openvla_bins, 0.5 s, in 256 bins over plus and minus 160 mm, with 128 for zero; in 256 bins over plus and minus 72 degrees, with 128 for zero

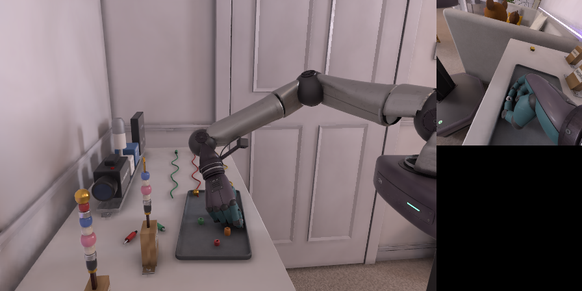R 56 199 747, 42 87 25, -1 28 -96, 3, tips 18 33 106, 18 59 108, 7 43 67, -9 41 60, -21 40 54. Base. Camera 401, 0 -96 -28

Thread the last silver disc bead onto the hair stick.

120 92 113 128 136 130 2 128 128 128 128 128 128 128 128 128 127 129 128 128 128 128 128 128 128
